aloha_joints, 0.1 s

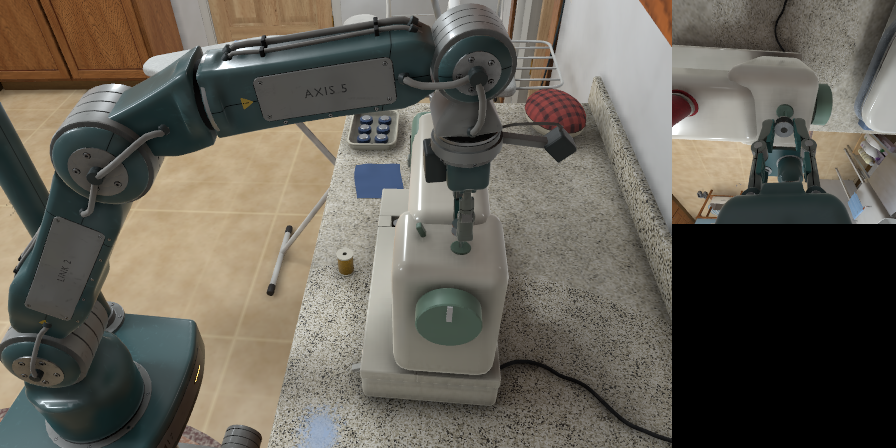R joints -8 26 58 0 93 0, 570 84 309, 4 1 -100, 14 -99 0, 20. Camera 543 -401 736, -18 73 -66, 98 17 -8
[-0.148, 0.456, 1.018, 0.004, 1.627, 0.005, 0.28]

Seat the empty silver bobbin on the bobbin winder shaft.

[-0.147, 0.460, 1.018, 0.004, 1.624, 0.005, 0.00]
